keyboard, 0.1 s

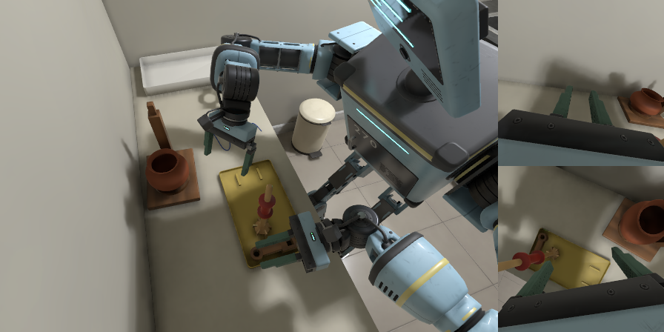R -46 531 392, -17 94 -29, -84 2 55, 110. L 46 537 152, -95 20 -22, -23 0 97, 32. Base. Camera 765, 2 82 58, 100 -3 0

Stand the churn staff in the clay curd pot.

R> d22 r9 s13 k1 q4 j1
